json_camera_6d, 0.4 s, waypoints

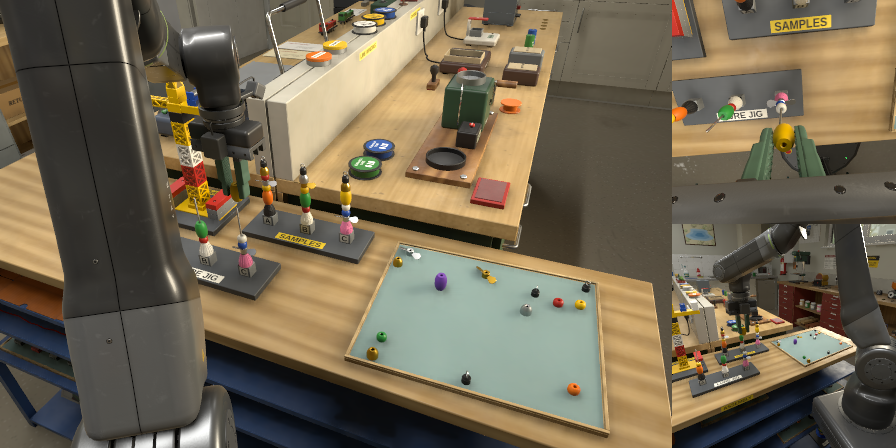R -170 -60 821, 3 82 57, 92 20 -34, 21. Base. Camera 624, -3 -82 -58
{"arm": {"position": [-0.170, -0.060, 0.821], "rotation": [0.396, -0.535, 0.746, 0.918, 0.204, -0.340], "gripper": 0.021}, "base": [0.000, 0.000, 0.000]}

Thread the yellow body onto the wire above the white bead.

{"arm": {"position": [-0.177, -0.059, 0.822], "rotation": [0.396, -0.534, 0.747, 0.918, 0.209, -0.337], "gripper": 0.015}, "base": [0.000, 0.000, 0.000]}
